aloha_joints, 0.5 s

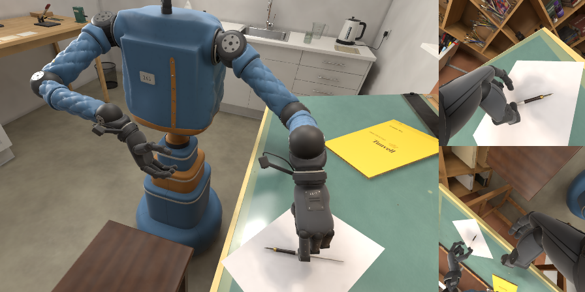R joints 70 14 -85 97 -114 32 -10, 460 190 1008, 5 99 10, 16 9 -98, 50, tips 17 13 123, 27 80 125, 6 80 124, -16 80 121. L joints 41 55 -14 84 37 -75 14, 583 568 1002, 3 19 -98, -96 -25 -8, 16, tips 17 -24 108, 26 -68 109, 6 -44 69, -13 -40 63. Torso joints 382. Camera 903 440 1464, -77 -18 -61, -29 95 8
[0.724, 0.966, -0.250, 1.473, 0.643, -1.302, 0.245, 0.17, 0.017, -0.024, 0.108, 0.026, -0.068, 0.109, 0.006, -0.044, 0.069, -0.013, -0.040, 0.063, 1.222, 0.250, -1.486, 1.691, -1.995, 0.562, -0.173, 0.52, 0.017, 0.013, 0.123, 0.027, 0.080, 0.125, 0.006, 0.080, 0.124, -0.016, 0.080, 0.121, 0.382]

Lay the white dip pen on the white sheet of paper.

[0.594, 1.043, -0.147, 1.760, 0.649, -1.263, 0.412, 0.29, 0.017, -0.016, 0.108, 0.027, -0.077, 0.109, 0.006, -0.044, 0.074, -0.013, -0.040, 0.067, 1.223, 0.250, -1.487, 1.689, -1.994, 0.562, -0.175, 0.52, 0.017, 0.013, 0.123, 0.026, 0.080, 0.125, 0.006, 0.080, 0.124, -0.015, 0.080, 0.121, 0.382]
